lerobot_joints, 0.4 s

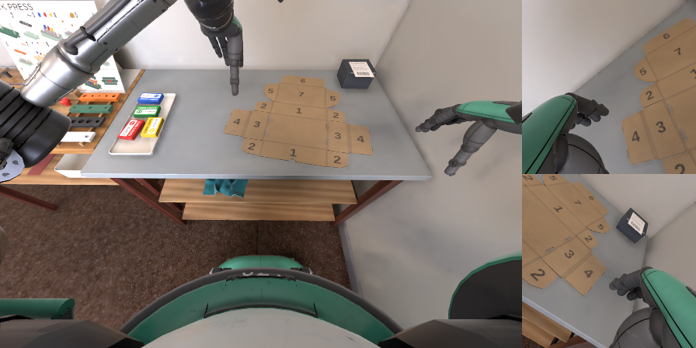R joints -10 47 42 138 60 -94 14, 369 -382 988, 0 0 -100, 100 0 0, 96, tips 15 -12 123, 21 106 124, 4 106 125, -13 107 122, -28 104 102. L joints 83 30 -61 104 48 -97 60, 544 56 1046, 0 0 -100, -100 0 0, 96, tips 15 12 123, 21 -106 124, 4 -106 125, -13 -107 122, -28 -104 102. Torso joints 245. Base. Head 0 52. Camera 126 -3 1281, 51 0 -86, 0 -100 0
{"right_j1.pos": -10.4, "right_j2.pos": 47.1, "right_j3.pos": 41.7, "right_j4.pos": 137.8, "right_j5.pos": 59.5, "right_j6.pos": -94.3, "right_j7.pos": 13.8, "right_grip.pos": 100, "right_thumb_x.pos": 14.9, "right_thumb_y.pos": -12.0, "right_thumb_z.pos": 123.1, "right_index_x.pos": 21.1, "right_index_y.pos": 105.6, "right_index_z.pos": 124.2, "right_middle_x.pos": 3.9, "right_middle_y.pos": 106.3, "right_middle_z.pos": 125.3, "right_ring_x.pos": -12.6, "right_ring_y.pos": 106.7, "right_ring_z.pos": 121.6, "right_little_x.pos": -28.2, "right_little_y.pos": 104.3, "right_little_z.pos": 102.2, "left_j1.pos": 83.2, "left_j2.pos": 30.2, "left_j3.pos": -61.3, "left_j4.pos": 104.3, "left_j5.pos": 48.2, "left_j6.pos": -97.3, "left_j7.pos": 60.0, "left_grip.pos": 100, "left_thumb_x.pos": 15.1, "left_thumb_y.pos": 12.0, "left_thumb_z.pos": 123.1, "left_index_x.pos": 21.1, "left_index_y.pos": -105.7, "left_index_z.pos": 124.2, "left_middle_x.pos": 4.0, "left_middle_y.pos": -106.2, "left_middle_z.pos": 125.3, "left_ring_x.pos": -12.5, "left_ring_y.pos": -106.9, "left_ring_z.pos": 121.6, "left_little_x.pos": -28.1, "left_little_y.pos": -104.4, "left_little_z.pos": 102.2, "t1.pos": 245.0, "forward.pos": 0.0, "left.pos": 0.0, "turn_left.pos": 0.0, "pan.pos": 0.0, "tilt.pos": 52.0}

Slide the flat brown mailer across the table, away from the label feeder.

{"right_j1.pos": -10.6, "right_j2.pos": 46.7, "right_j3.pos": 42.1, "right_j4.pos": 137.8, "right_j5.pos": 59.6, "right_j6.pos": -94.2, "right_j7.pos": 13.4, "right_grip.pos": 100, "right_thumb_x.pos": 14.9, "right_thumb_y.pos": -12.0, "right_thumb_z.pos": 123.1, "right_index_x.pos": 21.1, "right_index_y.pos": 105.6, "right_index_z.pos": 124.3, "right_middle_x.pos": 3.9, "right_middle_y.pos": 106.3, "right_middle_z.pos": 125.3, "right_ring_x.pos": -12.6, "right_ring_y.pos": 106.7, "right_ring_z.pos": 121.6, "right_little_x.pos": -28.2, "right_little_y.pos": 104.3, "right_little_z.pos": 102.2, "left_j1.pos": 83.2, "left_j2.pos": 30.0, "left_j3.pos": -61.4, "left_j4.pos": 104.4, "left_j5.pos": 48.2, "left_j6.pos": -97.5, "left_j7.pos": 60.2, "left_grip.pos": 100, "left_thumb_x.pos": 15.1, "left_thumb_y.pos": 12.0, "left_thumb_z.pos": 123.1, "left_index_x.pos": 21.1, "left_index_y.pos": -105.7, "left_index_z.pos": 124.2, "left_middle_x.pos": 4.0, "left_middle_y.pos": -106.2, "left_middle_z.pos": 125.3, "left_ring_x.pos": -12.5, "left_ring_y.pos": -106.9, "left_ring_z.pos": 121.6, "left_little_x.pos": -28.1, "left_little_y.pos": -104.4, "left_little_z.pos": 102.2, "t1.pos": 245.0, "forward.pos": 11.6, "left.pos": 27.2, "turn_left.pos": -0.3, "pan.pos": -0.2, "tilt.pos": 51.8}
